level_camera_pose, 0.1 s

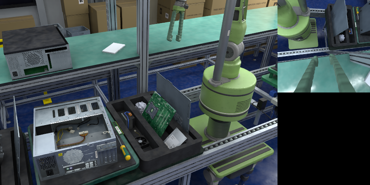R 248 634 1713, -12 97 -19, -87 -19 -46, 55. Camera 1846, 0 53 85, 100 0 0
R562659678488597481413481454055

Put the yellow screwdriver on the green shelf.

R556660666485596475415474455024
